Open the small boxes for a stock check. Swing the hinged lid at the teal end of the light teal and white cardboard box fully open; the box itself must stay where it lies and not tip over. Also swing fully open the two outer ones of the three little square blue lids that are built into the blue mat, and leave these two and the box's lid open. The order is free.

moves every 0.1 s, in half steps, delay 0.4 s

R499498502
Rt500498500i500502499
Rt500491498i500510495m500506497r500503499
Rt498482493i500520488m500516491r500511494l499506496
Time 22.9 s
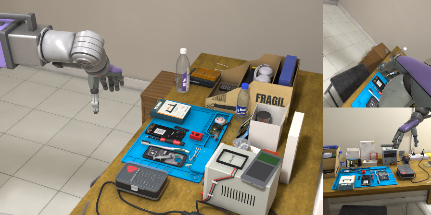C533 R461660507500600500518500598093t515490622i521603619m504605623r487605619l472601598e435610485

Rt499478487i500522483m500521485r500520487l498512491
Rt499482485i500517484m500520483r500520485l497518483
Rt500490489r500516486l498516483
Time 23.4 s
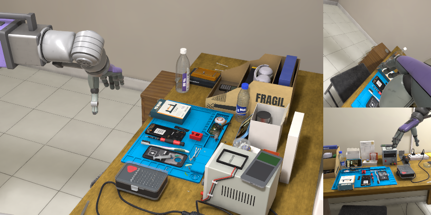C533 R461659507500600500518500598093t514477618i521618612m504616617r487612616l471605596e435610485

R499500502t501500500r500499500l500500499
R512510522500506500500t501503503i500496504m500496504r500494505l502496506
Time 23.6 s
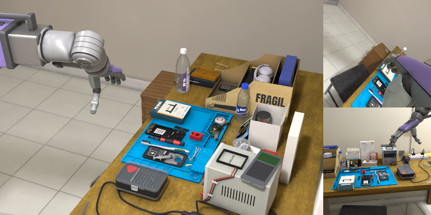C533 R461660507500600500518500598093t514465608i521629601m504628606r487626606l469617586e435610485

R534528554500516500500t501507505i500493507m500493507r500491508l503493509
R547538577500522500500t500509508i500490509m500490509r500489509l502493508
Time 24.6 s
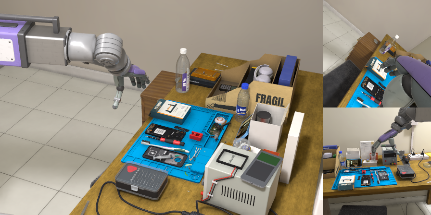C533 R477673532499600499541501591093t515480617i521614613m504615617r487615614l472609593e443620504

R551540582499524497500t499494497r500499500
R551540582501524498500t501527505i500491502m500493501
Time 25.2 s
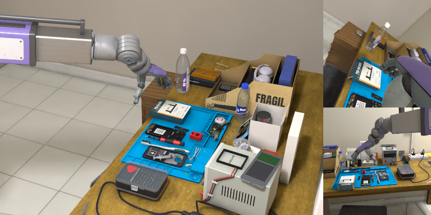C533 R494686557499600499563501577093t515482618i521609615m504612619r487611616l472608594e454631528

Ri500508497
hold
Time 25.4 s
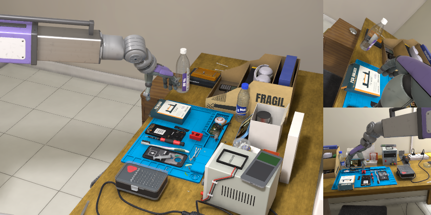C533 R499690566499600500569501572062t517520623i521592619m504600621r487611616l472608594e458635536

hold
Rt500498499
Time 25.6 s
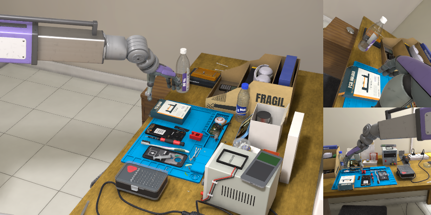C533 R500691568500600500571500571086t515503623i521602618m504606621r487612616l472608594e459637540

R498496499
hold
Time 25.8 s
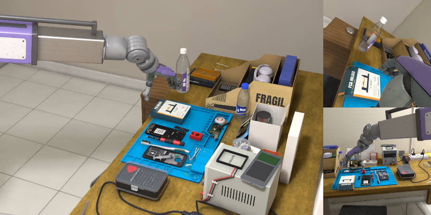C533 R500691568500600500571500571093t515487620i521608616m504610620r487612616l472608594e459637540

hold
hold
R506516516500486500500
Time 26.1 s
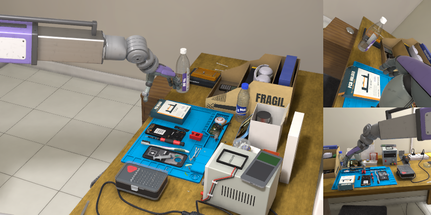C533 R500691568500600500571500571093t515484619i521610615m504611619r487612616l472608594e459637540

R513536530500474500500
R519544537500468500500
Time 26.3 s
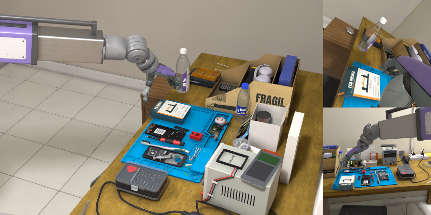C533 R500691568500600500571500571093t515484619i521610615m504611619r487612616l472608594e459636540

R517544535500468500500
R517544535500468500500
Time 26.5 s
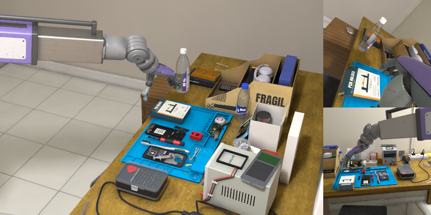C533 R500691568500600500570500571093t515484619i521610615m504611619r487612616l472608594e459636540

R514542533500470500500
R507542526500478500500
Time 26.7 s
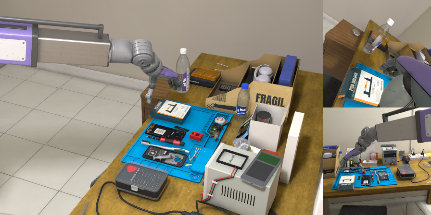C533 R502696572500600500561500579093t515484619i521610615m504611619r487612616l472608594e463640541

R501540517500488500500
R495538511
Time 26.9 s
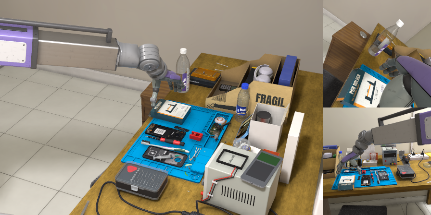C533 R504701575500600500551500586093t515484619i521610615m504611619r487612616l472608594e468644543

R490536508
R492528504
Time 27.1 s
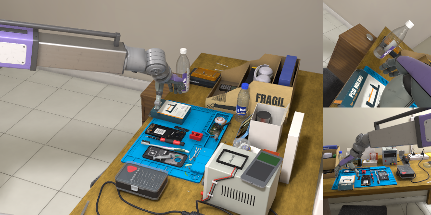C533 R506706579500600499542501591093t515484619i521610615m504611619r487612616l472608594e473648546

R497520501
R498510499
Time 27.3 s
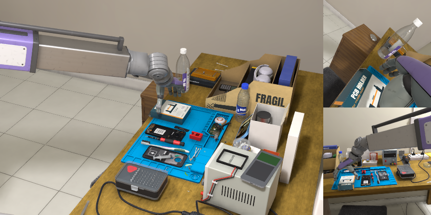C533 R506710580500600499539501592093t515484619i521610615m504611619r487612616l472608594e475652547

hold
hold
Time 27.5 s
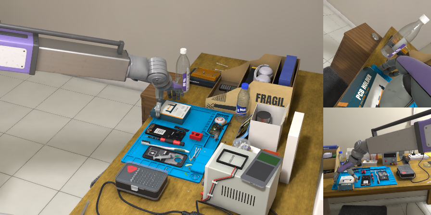C533 R505714581500600499539501592093t515484619i521610615m504611619r487612616l472608594e474656548

R500498500t500503502i500497502m500497502r500495503l500493505
Rt500505503i500496503m500495503r500494503l500492505
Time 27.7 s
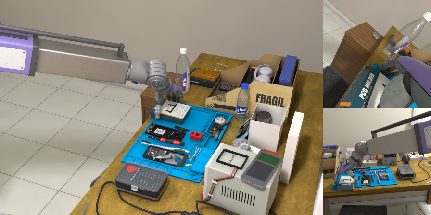C533 R505716581500600499539501592093t515484619i521610615m504611619r487612616l472608594e474658548

Rt500505503i500495503r500493503
Rt500505502i500494503m500495502r500493501l500497502
Rt500504501i500494502m500495501r500496501
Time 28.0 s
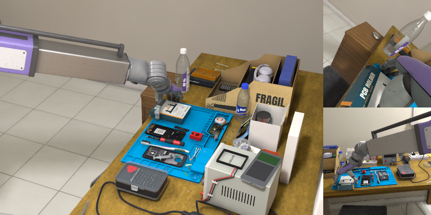C533 R504716581500600499539501592093t515484619i521610615m504611619r487612616l472608594e474659548

Rt500504500m500495501r500496500
Rm500495500r500495500l500499501
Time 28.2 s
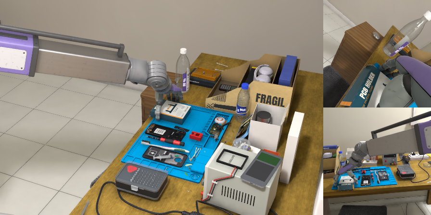C533 R505716581500600499539501592093t515486620i521608617m504609621r488609618l471602598e474659548

Rt500502500m500495500l500497502
Rt500497500i500504499m500496500r500495500
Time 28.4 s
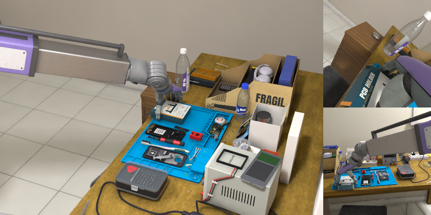C533 R505716581500600499539501592093t515489622i521604619m504606622r488604619l472600599e474659548

Rm500495500r500495500l501496502
Rm500495500r500495500l501496502
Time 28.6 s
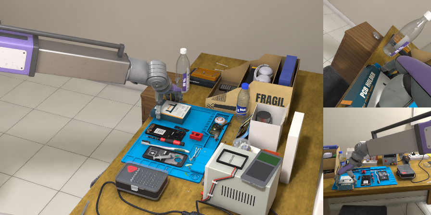C533 R505716581500600499539501592093t515492622i521601620m504603623r488602620l471599600e474659548

Rm500495500r500495500
Rm500495500r500495500l500496502
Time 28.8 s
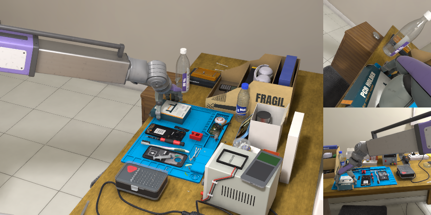C533 R505716581500600499539501592093t515492622i521601620m504599623r488598619l471598600e474659548

Rm500495500r500499500l500496502
Rm500495500r500501500l500496502
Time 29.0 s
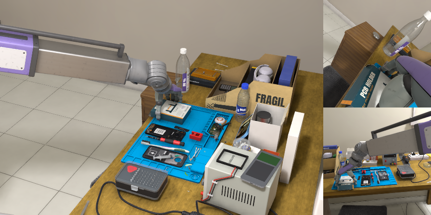C533 R505716581500600499539501592093t515490622i521604619m504597623r488595619l472596602e474659548

Rt500507501i500497501m500501500r500502500l500502499
Rt500513502i500495502m500499500
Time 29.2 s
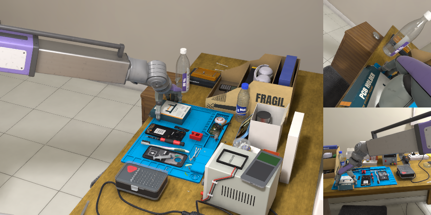C533 R505716581500600499539501592093t515489622i521605619m504594623r488593619l472593603e474659548

Rt500516503i500493502m500498500
Rt499512502m500494500r500498500
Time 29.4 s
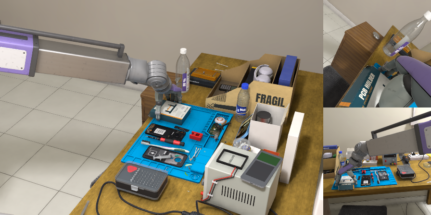C533 R505716581500600499539501592093t515488622i521605619m504592623r488591619l472591604e474659548

Ri500496501m500491500r500496501
hold
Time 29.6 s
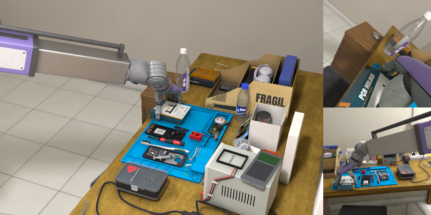C533 R505716581500600499539501592093t515488622i521604619m504591623r488592619l472590604e474659548

Ri500498501r500496501
Rr500497500
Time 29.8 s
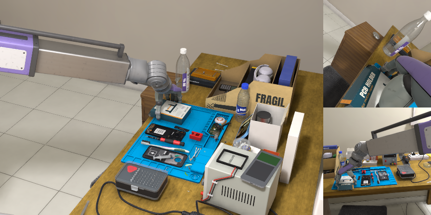C533 R505716581500600499539501592090t516493622i521600620m504594623r487594619l472592603e474659548

hold
hold
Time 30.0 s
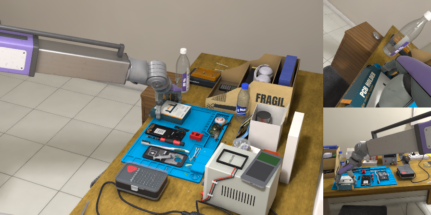C533 R505716581500600499539501592089t516493623i521599620m504594623r487594619l472593603e474659548

Rt498512502m501493500
hold
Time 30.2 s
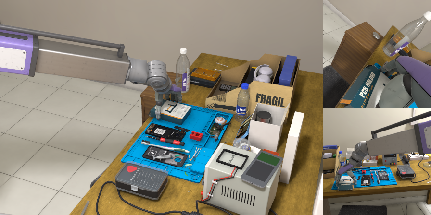C533 R505716581500600499539501592089t516492622i521599620m504593623r487593620l472593603e474659548

hold
R504498498
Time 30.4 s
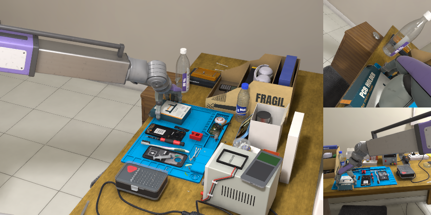C533 R505716581500600499539501592089t516492622i521599620m504593623r487593620l472593603e474659548

R511498495
R517498492
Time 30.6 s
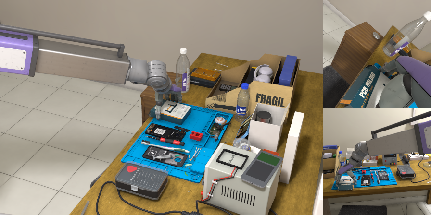C533 R505716581500600500539501592089t516492622i521599620m504593623r487593619l472593603e474659548

R518498491
R518498491
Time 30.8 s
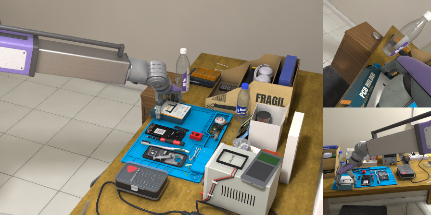C533 R505716581500600500539501592089t516492622i521599620m504593623r487593619l472593603e474659548

R517498492
R514498493
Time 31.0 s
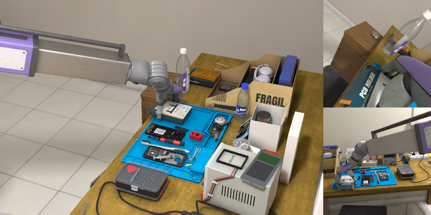C533 R506716581500600499539501592089t515492622i521599620m504593623r487593619l472593603e475659548

R511498495t497512502r501497500
R504496498
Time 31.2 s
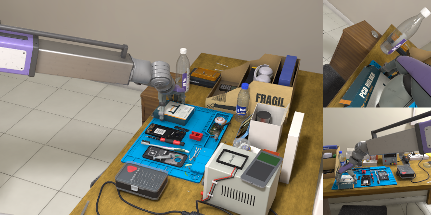C533 R508716580500600499539501592089t515492622i521599620m504593623r487593619l472593603e477659547

R498494499
R487494506
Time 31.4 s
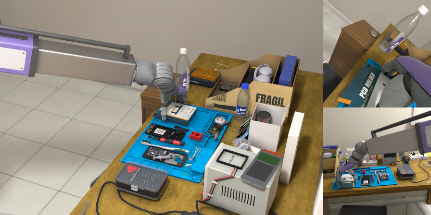C533 R510716579500600499539501592089t515492622i521599620m504593623r487593619l472593603e479659546

R476496511t500512502
R470498513
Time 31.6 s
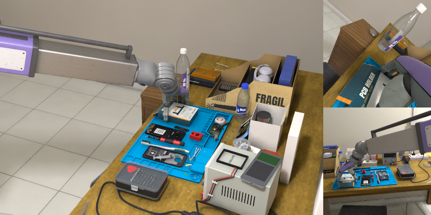C533 R511716578500600499539501592089t515492622i521599620m504593623r487593619l472593603e481659546

R470498513
R476500511
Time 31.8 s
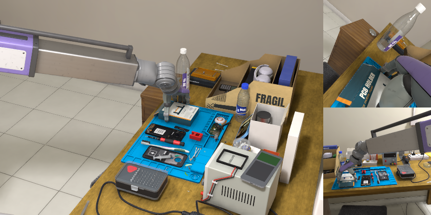C533 R511716578500600499539501592089t514492622i521599621m504593623r488593619l472593603e481658546

R484502506t500509501i500499500m500495500
Rt500503501m500498500r500499500
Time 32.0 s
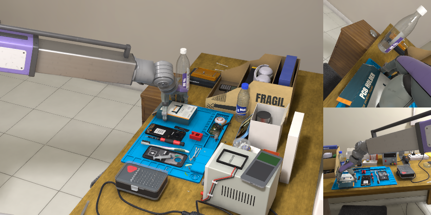C533 R509716579500600499539501592089t514492622i521599621m504593623r488593619l472593603e478658547

R497498501t500499500i500501500m500501500r500501500
Rl500501500
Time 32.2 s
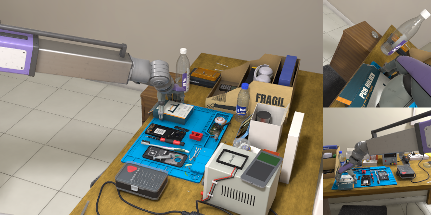C533 R506716581500600499539501592089t515492622i521599621m504593623r488593619l472593603e475658548

Rt500500499m500501500r500502500
Rt500499499i500501500m500501500l500502499
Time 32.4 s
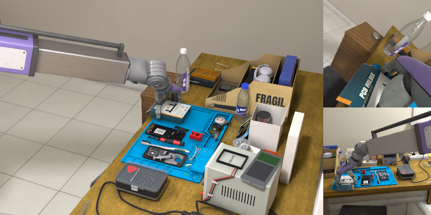C533 R504716581500600499539501592089t515492622i521599621m504593623r488593619l472593603e474658548

Rt500497498i500503499m500503500r500503500l500503499
Rt500494497i500506498m500507500r500507500l500505497
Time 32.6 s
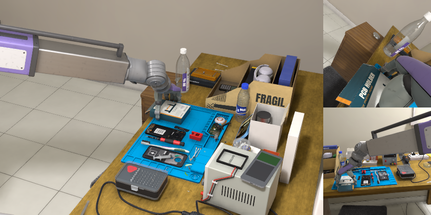C533 R504716581500600499539501592091t515490622i521599620m504593623r488593619l472593603e474658548

Rt500495498m500510500r500509500l500507496
Rt500498499m500510498r500510499l500506496
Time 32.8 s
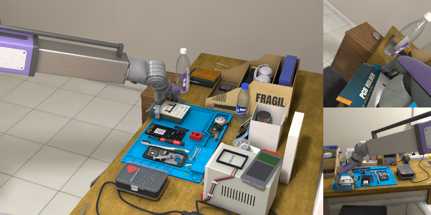C533 R504716581500600499539501592092t515490622i521600620m504594623r488594619l472593603e474658548

Rt500501500r500507499l500505497
Rt500502501m500503499l500503498
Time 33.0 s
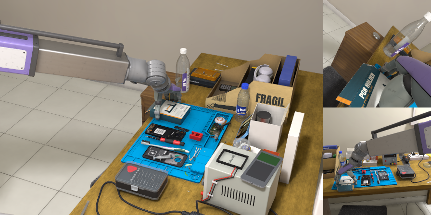C533 R504716581500600499539501592093t515489621i521601620m504595623r488595619l472594602e474658548

hold
Rt500502501
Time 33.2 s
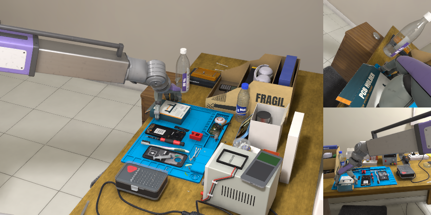C533 R504716581500600499539501592093t515485619i521605619m504601623r488601619l472598600e474658548

hold
R497496501
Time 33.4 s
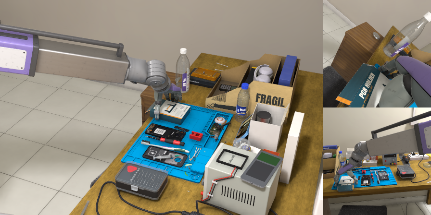C533 R504716581500600499539501592093t515485619i521606618m504606622r488607618l472602598e474658548

R497478501500506500500
R497460501501510498500t500501501i500496501m500498501r500496501l500499501
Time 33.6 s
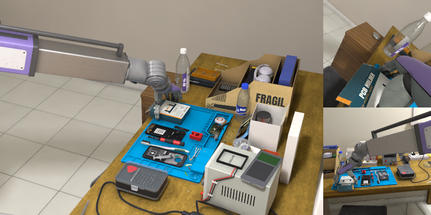C533 R504716581500600499539501592093t515487620i521606618m504607622r488608618l472604597e474658548

R496456499504514498500t500504501i500493502m500495501r500493501l500496502
R492462502505518496500t500508501i500491503m500491501r500490501l500494504
R484472502510522492500t500510501i500493502m500490500r500490500l500493504
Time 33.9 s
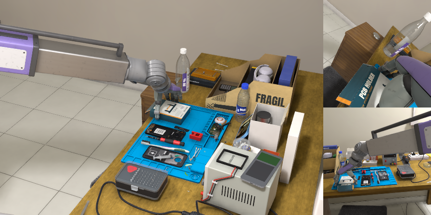C533 R504715581500600499540501592093t515488620i521606618m504607622r488608618l472604597e473658548

R476482503516528487500t500508500i500495501m500489500r500490500
R473490504517530485500t500509500i500496501m500489500r500490500l500495502
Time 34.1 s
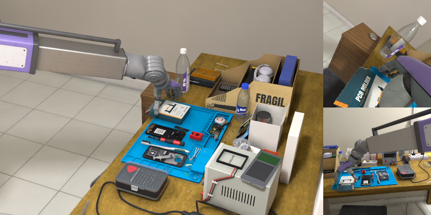C533 R504711581500600500544500590093t515488621i521604619m504606622r488606619l472603597e472655549

R475490505517530485500t500509500i500499500m500489500r500489500l500494503
R475490505517530485500t500511500i500497501m500489500r500489500l500492503
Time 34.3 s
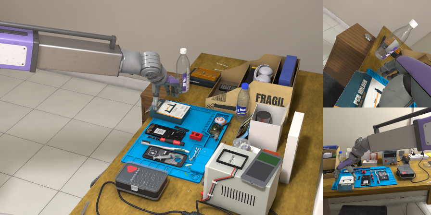C533 R503707582502600502550497586091t515493622i521598621m504601623r488599620l472599600e469652548

R476490503517530485500t500510500i500494501m500494500r500495500
R476494503514530486500t500508500i500491501m500495500r500496500l501493502
